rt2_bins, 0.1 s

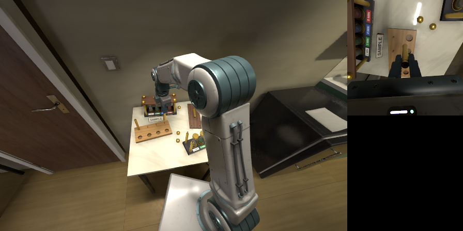R 460 327 209, 0 0 -100, -78 -63 0, 15. Base. Head 13 48. Camera 1 167 693, 65 15 -74, 22 -98 0

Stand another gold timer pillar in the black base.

0 130 110 132 128 128 128 229 128 128 128 128 128
